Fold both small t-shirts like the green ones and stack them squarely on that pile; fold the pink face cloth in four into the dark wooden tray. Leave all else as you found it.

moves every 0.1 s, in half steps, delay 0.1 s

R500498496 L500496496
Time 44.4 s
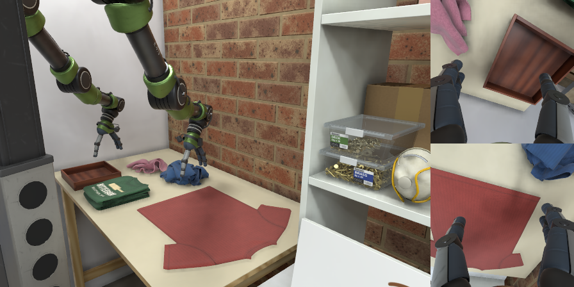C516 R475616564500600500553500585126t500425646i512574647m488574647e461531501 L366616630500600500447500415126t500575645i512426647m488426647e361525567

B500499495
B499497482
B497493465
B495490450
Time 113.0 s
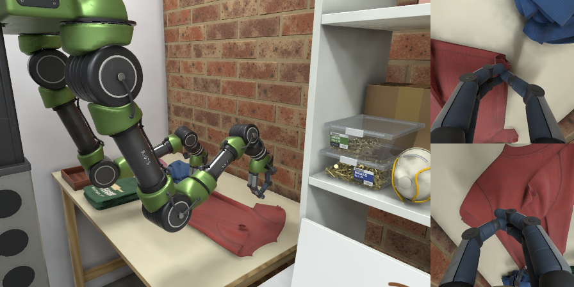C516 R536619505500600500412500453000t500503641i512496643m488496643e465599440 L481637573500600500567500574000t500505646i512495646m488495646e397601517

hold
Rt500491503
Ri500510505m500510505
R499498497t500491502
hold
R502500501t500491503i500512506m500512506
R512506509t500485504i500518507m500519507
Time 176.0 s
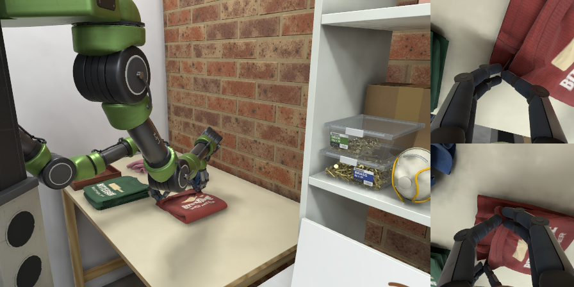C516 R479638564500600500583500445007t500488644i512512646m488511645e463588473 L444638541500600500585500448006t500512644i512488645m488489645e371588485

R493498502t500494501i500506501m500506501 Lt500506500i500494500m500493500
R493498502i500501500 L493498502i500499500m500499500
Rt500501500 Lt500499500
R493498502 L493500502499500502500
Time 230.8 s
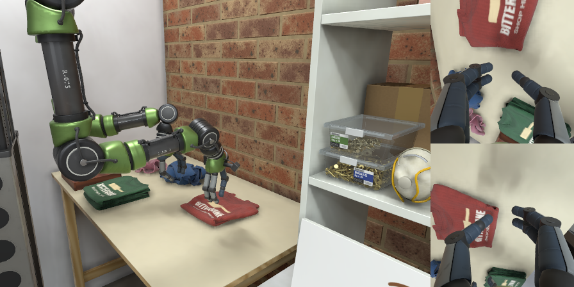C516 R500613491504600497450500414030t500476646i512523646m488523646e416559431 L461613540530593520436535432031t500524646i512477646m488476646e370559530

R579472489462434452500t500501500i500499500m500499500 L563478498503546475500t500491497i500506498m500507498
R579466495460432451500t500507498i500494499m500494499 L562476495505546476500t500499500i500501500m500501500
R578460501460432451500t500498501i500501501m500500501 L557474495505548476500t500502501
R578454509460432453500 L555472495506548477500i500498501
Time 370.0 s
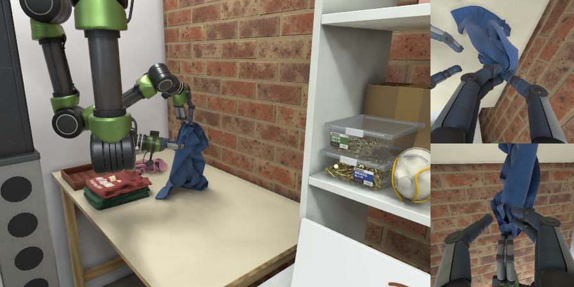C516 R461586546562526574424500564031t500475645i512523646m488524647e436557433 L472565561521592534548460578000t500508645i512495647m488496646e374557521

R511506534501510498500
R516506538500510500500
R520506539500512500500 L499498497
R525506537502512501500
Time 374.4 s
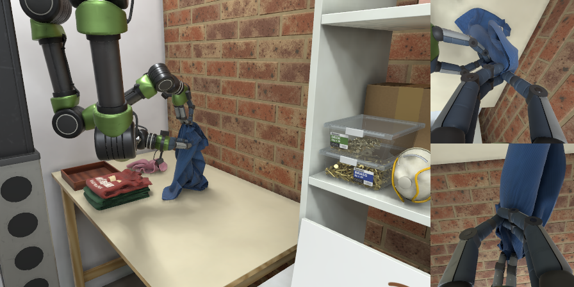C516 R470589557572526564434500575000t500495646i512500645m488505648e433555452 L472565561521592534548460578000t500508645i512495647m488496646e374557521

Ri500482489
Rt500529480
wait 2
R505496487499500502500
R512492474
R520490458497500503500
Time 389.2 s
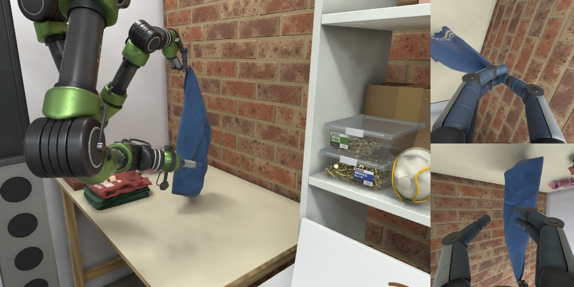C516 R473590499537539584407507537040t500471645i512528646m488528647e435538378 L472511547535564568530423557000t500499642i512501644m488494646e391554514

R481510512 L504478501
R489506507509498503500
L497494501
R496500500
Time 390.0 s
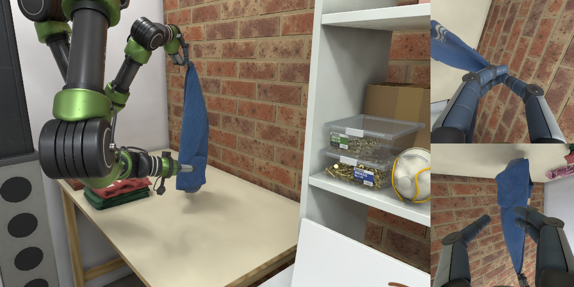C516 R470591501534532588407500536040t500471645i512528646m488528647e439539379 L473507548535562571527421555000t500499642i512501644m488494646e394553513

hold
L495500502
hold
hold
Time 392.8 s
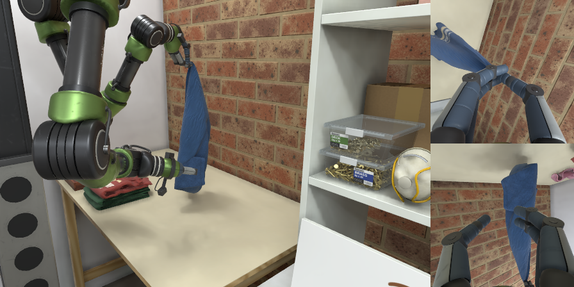C516 R474594499539538584410497543040t500471645i512528646m488528647e435540381 L474508547536565567532424557000t500499642i512501644m488494646e396552513

R535532485482524525500 L515498493485520512500
R533532486483522528500 L518498492483522513500
R529530490484522531500 L518498492482524515500
R527528491486520533500 L521500491482524515500
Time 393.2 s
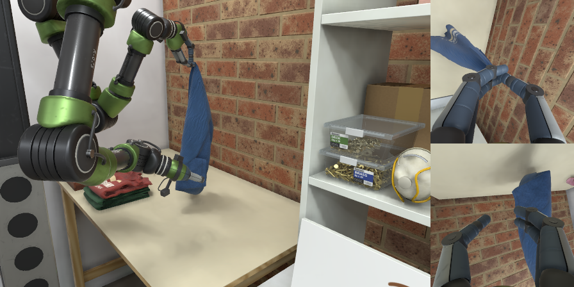C516 R480600497544552574418490556040t500471645i512528646m488528647e427543385 L477508546538573557544432559000t500499642i512501644m488494646e401550513

R524526494488516534500 L521500489481526516500
R523522496489514534500 L523500489479528516500
R522516499493510536500 L525500490479532518500
R522508504497508537500 L526500488477534517500
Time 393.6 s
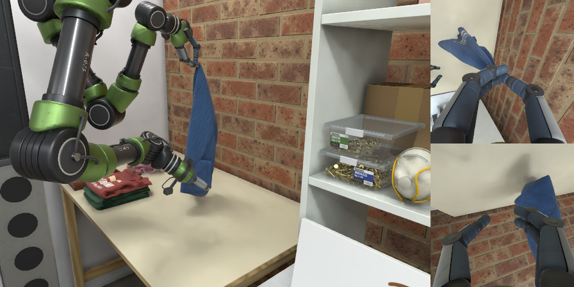C516 R485605495540565565427480565040t500471645i512528646m488528647e420546392 L481508544538582543558443558000t500499642i512501644m488494646e408547515

R523500508501506539500 L526500488477534517500
R523490513505502538500 L526500488475536516500
R526480516512498536500 L528500489474538518500
R532466518517492534500 L528500487472538517500
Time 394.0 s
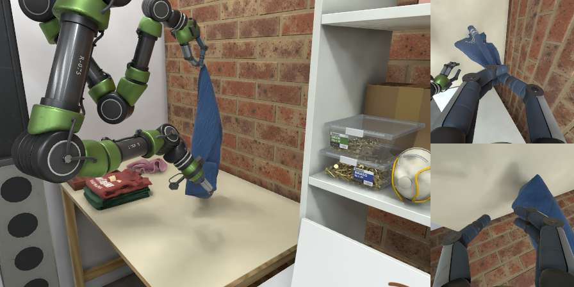C516 R489607496527573563435465568040t500471645i512528646m488528647e414549402 L486509541535590525573457552000t500499642i512501644m488494646e415544519

R538456518521490529500 L528502487473538516500
R541444517524486522500 L526502486474538514500
R544438514526484516500 L528502487472538513500
R544432508528484510500 L528502489471538510500
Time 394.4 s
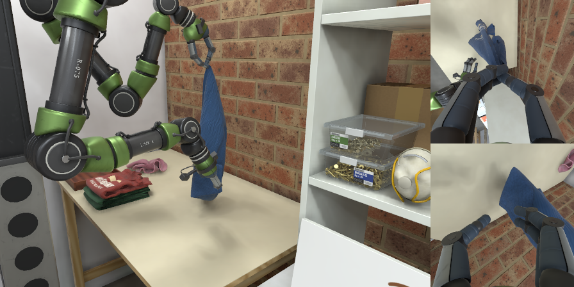C516 R493602499513570570440449562040t500471645i512528646m488528647e412552413 L491510539530595507585470542000t500499642i512501644m488494646e422539526

R546430502528484504500 L526502488471536509500
R544428497526484499500 L525502490473532505500
R545428493525484494500 L523502489473530503500
R543428488524484492500 L522502491473528503500
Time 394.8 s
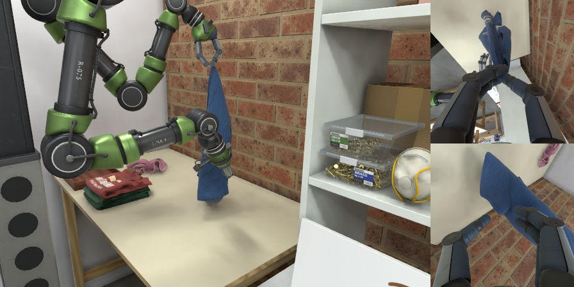C516 R501591501502559581438437547040t500471645i512528646m488528647e414554422 L496511537523596486594481527000t500499642i512501644m488494646e426535532

R542428485525486490500 L521502491474526501500
R539430480523486485500 L520502492476524502500
R539430476521486482500 L520500492477522500500
R538430471520488480500 L518502492478522501500
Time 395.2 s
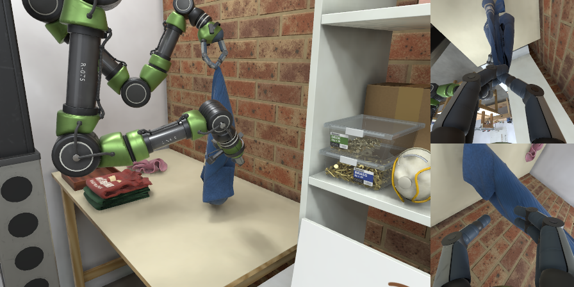C516 R509577499497545589431435531040t500471645i512528646m488528647e417555428 L500511535517593467598486513000t500499642i512501644m488494646e427533537

R537430469520488480500 L515502493479520499500
R534430466519488477500 L515502493479518499500
R530434464517490476500 L515500495482516498500
R520452473513492481500 L510500497
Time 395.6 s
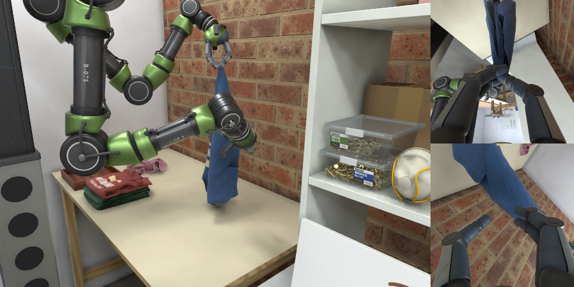C516 R515566494495536593422440519040t500471645i512528646m488528647e421556432 L503512533512588455599488503000t500499642i512501644m488494646e427532541

L503500499492506497500
L498498499496502499500
L496498499
hold
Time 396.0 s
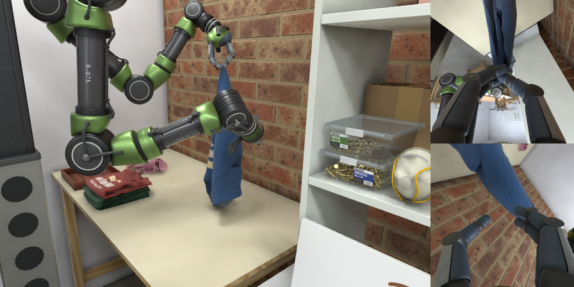C516 R518560491494531595417446512040t500471645i512528646m488528647e423556433 L505512533511585449599487499000t500499642i512501644m488494646e428531542

hold
hold
hold
hold
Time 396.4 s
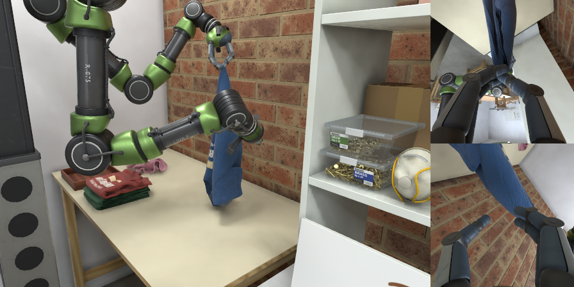C516 R518560491494531595417446512040t500471645i512528646m488528647e423556433 L505512533511585449599487499000t500499642i512501644m488494646e428531542

hold
hold
hold
hold
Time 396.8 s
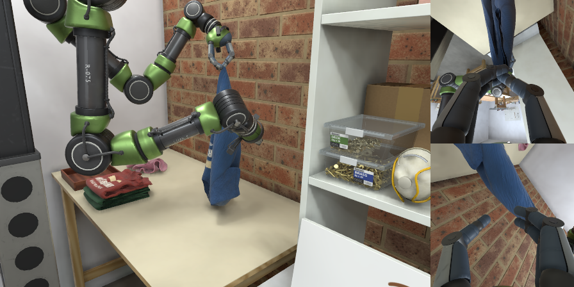C516 R518560491494531595417446512040t500471645i512528646m488528647e423556433 L505512533511585449599487499000t500499642i512501644m488494646e428531542

hold
hold
hold
hold
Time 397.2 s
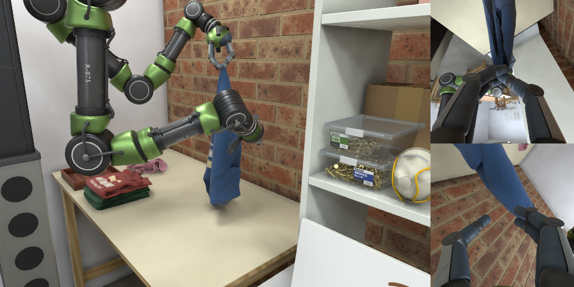C516 R518560491494531595417446512040t500471645i512528646m488528647e423556433 L505512533511585449599487499000t500499642i512501644m488494646e428531542

hold
hold
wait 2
R492522504487498495500 L489498517501492503500
R484544509476494491500 L482498536503484503500
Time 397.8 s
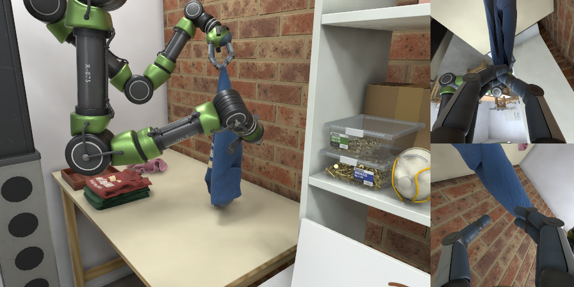C516 R518560491494531595417446512040t500471645i512528646m488528647e423556433 L505512533511585449599487499000t500499642i512501644m488494646e428531542

R479562509467490486500 L477500551505478504500
R478566509464488482500 L473500561505476504500
R476564506464486482500 L471502566505472504500
R478562502464486482500 L467502571505470504500
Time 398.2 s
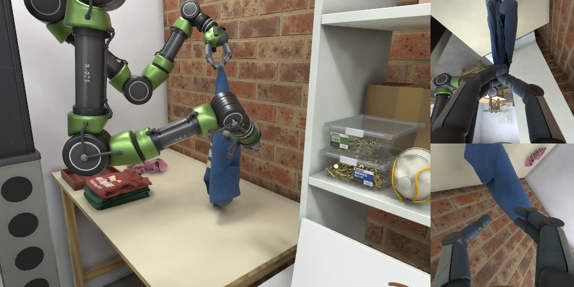C516 R516569492493545589413453516040t500471645i512528646m488528647e422556432 L503512539514587452599489509000t500499642i512501644m488495646e426532544

R477558500464486482500 L465504577505468504500
R480556497465486481500 L461504582505468504500
R479552494465486481500 L457504589505466504500
R481550493466484481500 L454504596506466502500
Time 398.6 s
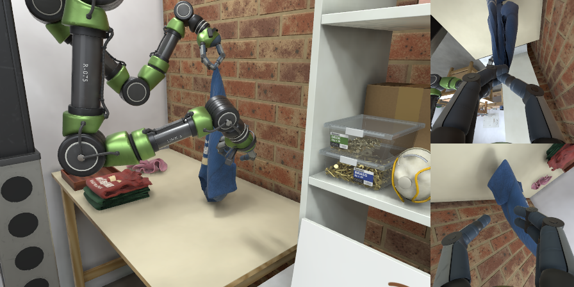C516 R513578493491561579408464517040t500471645i512528646m488528647e419555430 L498513550520588456597490524000t500499642i512501644m488495646e422534548

R482546491466484481500 L449506603506466502500
R483542487466482481500 L445506610504466501500
R484540486466482481500 L441508615504468500500
R486538486467482479500 L438508616504470500500
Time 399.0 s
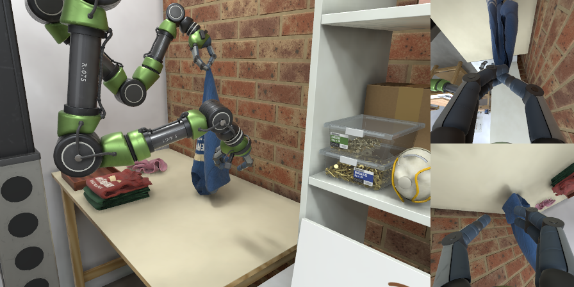C516 R510588491492577563403479514040t500471645i512528646m488528647e418555427 L490514568527589464589491544000t500499642i512501644m488495646e417535553

R487534484467482479500 L440510612506472500500
R487532484467482479500 L443512603504474500500
R489528483469480480500 L449516588504476500500
R492526482469480480500 L453518574504476500500
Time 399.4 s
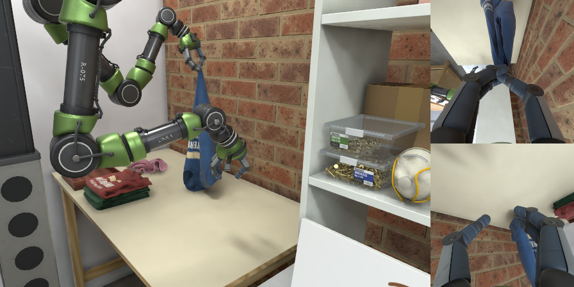C516 R508594488496588547401492506040t500471645i512528646m488528647e416554424 L481516587533590471581489558000t500499642i512501644m488495646e410537559

R494522483469480480500 L460524558504478501500
R494518483469480480500 L467530543506480502500
R494516481472480479500 L472542530505484504500
R496514482472478479500 L476554523507486505500
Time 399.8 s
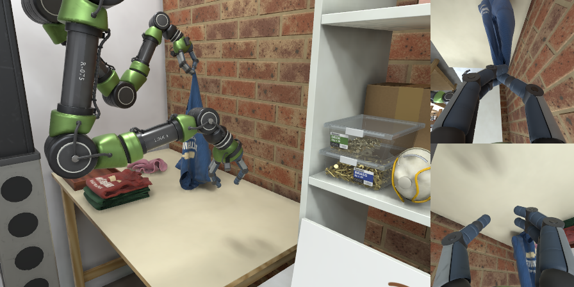C516 R507599485502595530400504495040t500471645i512528646m488528647e415554421 L474520598536591477573488567000t500498641i512501644m488495646e405539561

R498512482472478479500 L480560518506486507500
R497508484472480479500 L484562513506488507500t500478485
R498504489480486484500 L489544507
L495524502
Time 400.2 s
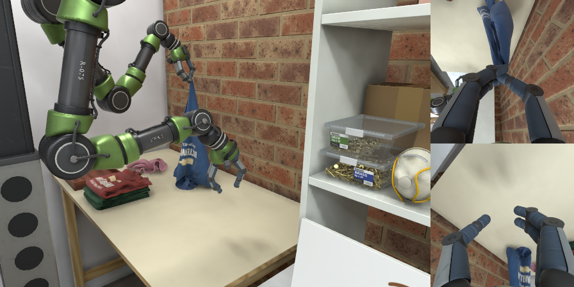C516 R507601482511598515403514482040t500471645i512528646m488528647e415553418 L471529602534592482568488572000t500498641i512501644m488495646e400543556

L497508501502498501500
hold
L498498499500498500500
hold
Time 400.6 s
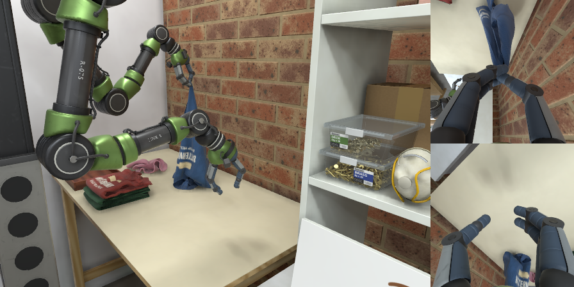C516 R507601481514598511404516478040t500471645i512528646m488528647e415553417 L471532603534593484567488573000t500498641i512501644m488495646e399544555

L497498497
hold
hold
L499498497
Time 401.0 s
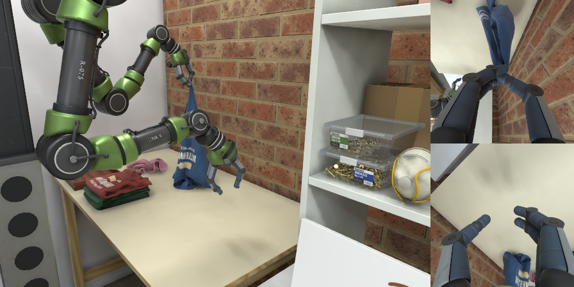C516 R507601481514598511404516478040t500471645i512528646m488528647e415553417 L471532603534593484567488574000t500498641i512501644m488495646e399544555

L500498496
hold
L500498496
hold
